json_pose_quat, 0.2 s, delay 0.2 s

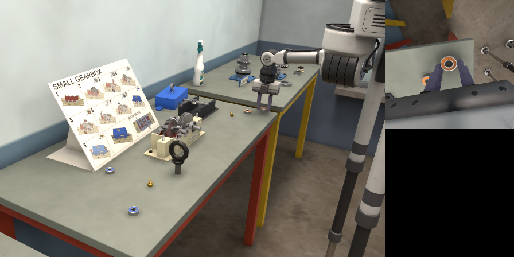R 478 -482 28, 0 -1 -100, -99 10 0, 34. Base. Camera 360 1086 569, 25 -88 -40, -96 -29 5
{"arm": {"position": [0.478, -0.482, 0.028], "rotation": [0.004, 0.670, -0.742, 0.002], "gripper": 0.034}, "base": [0.000, 0.000, 0.000]}

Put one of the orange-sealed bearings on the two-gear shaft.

{"arm": {"position": [0.495, -0.437, 0.098], "rotation": [0.003, 0.705, -0.710, -0.001], "gripper": 0.031}}
